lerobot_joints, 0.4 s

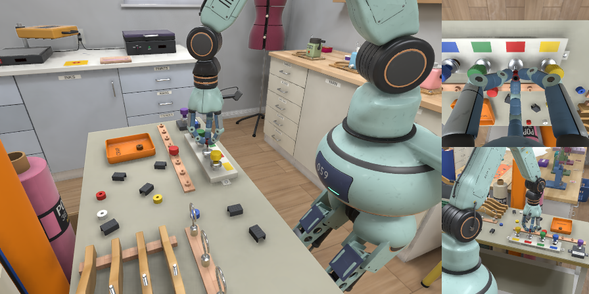R joints 19 21 120 5 31 -90, 376 -139 78, 0 0 -100, 40 91 0, 9, tips 0 -13 146, 12 7 146, -10 6 146. Torso joints 271. Base. Camera 507 478 412, -23 -84 -50, -96 26 1
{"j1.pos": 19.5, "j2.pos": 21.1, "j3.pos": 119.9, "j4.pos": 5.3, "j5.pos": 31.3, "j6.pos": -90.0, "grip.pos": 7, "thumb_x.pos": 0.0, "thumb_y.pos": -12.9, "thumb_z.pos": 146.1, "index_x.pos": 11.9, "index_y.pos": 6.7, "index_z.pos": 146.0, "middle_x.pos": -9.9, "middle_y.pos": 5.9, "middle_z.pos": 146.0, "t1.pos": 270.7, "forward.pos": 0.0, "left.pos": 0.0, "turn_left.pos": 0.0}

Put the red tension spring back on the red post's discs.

{"j1.pos": 19.5, "j2.pos": 21.9, "j3.pos": 120.0, "j4.pos": 5.5, "j5.pos": 30.3, "j6.pos": -90.1, "grip.pos": 0, "thumb_x.pos": 0.0, "thumb_y.pos": -5.7, "thumb_z.pos": 143.0, "index_x.pos": 2.3, "index_y.pos": 1.0, "index_z.pos": 141.1, "middle_x.pos": -0.9, "middle_y.pos": 0.6, "middle_z.pos": 141.0, "t1.pos": 270.7, "forward.pos": -0.1, "left.pos": 0.0, "turn_left.pos": 0.0}
